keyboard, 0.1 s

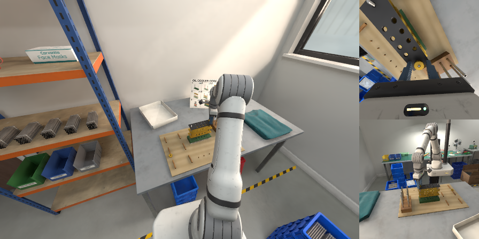R 226 567 668, 0 100 0, 16 0 99, 37. Base. Camera 1559, 0 64 77, 100 0 0

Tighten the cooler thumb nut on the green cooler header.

> z4
